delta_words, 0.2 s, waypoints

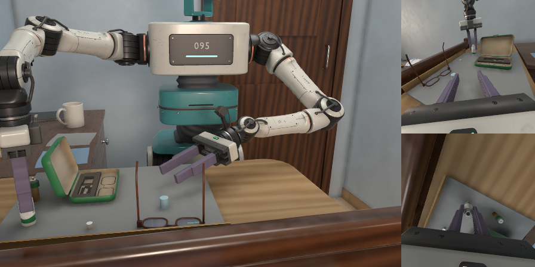R -352 339 624, 0 100 0, -47 0 88, 26. L -69 342 781, -76 26 -59, -61 0 79, 56. Base. Camera 401, 0 29 96, 100 0 0

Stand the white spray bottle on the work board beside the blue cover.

R right 4 up 13 away 2 ccw 1 close 4 B500500500
